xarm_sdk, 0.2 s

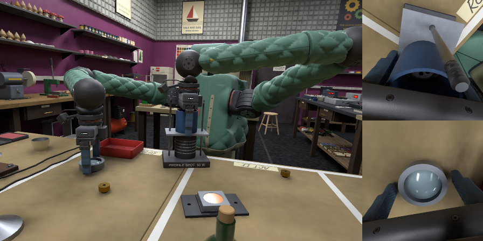R 855 -65 18, 0 0 -100, -82 -57 0, 90. L 651 146 115, 0 0 -100, -82 -57 0, 79. Base. Camera 1277 449 280, -87 -45 -19, -47 88 4
right.set_servo_cartesian([855.4, -65.2, 17.8, 179.7, -0.1, -55.3])
right.set_gripper_position(698)
left.set_servo_cartesian([650.5, 145.9, 114.7, -179.8, 0.0, -55.3])
left.set_gripper_position(614)
base.move(0.0, 0.0, 0.0)

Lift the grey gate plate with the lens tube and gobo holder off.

right.set_servo_cartesian([855.5, -65.1, 17.7, 179.8, -0.1, -55.3])
left.set_servo_cartesian([651.0, 146.2, 115.0, -179.9, 0.0, -55.3])
left.set_gripper_position(544)
